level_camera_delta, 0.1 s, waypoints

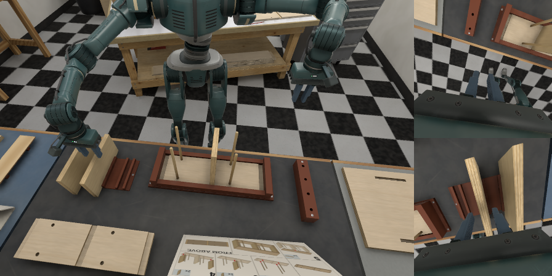R -412 651 417, 0 100 0, -99 0 11, 42. L 318 482 536, 0 100 0, -100 0 5, 20. Base. Camera 803, 1 80 60, 100 -1 0

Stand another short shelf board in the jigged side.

R500541500500500500500 L500500500500500500501 B500500500
